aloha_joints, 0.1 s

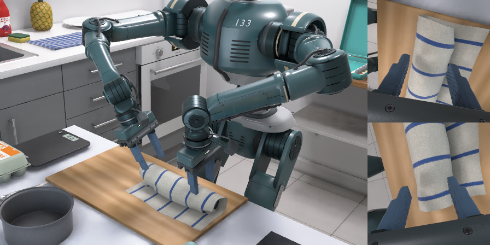R joints 89 20 -106 84 -65 61 -32, 441 13 94, -24 37 -90, 97 0 -25, 52. L joints 97 39 -114 93 -73 76 -41, 442 190 96, -23 -5 -97, 97 0 -23, 52. Torso joints 405. Base. Camera 1241 810 692, -70 -60 -40, -66 75 3
[1.685, 0.685, -1.991, 1.629, -1.277, 1.330, -0.716, 0.47, 1.545, 0.343, -1.848, 1.470, -1.133, 1.073, -0.560, 0.47, 0.405, 0.000, 0.000, 0.000]

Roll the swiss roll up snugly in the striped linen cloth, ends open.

[1.752, 0.780, -2.019, 1.873, -1.472, 1.207, -0.533, 0.42, 1.647, 0.377, -1.923, 1.701, -1.346, 0.892, -0.349, 0.42, 0.406, 0.000, 0.000, 0.000]
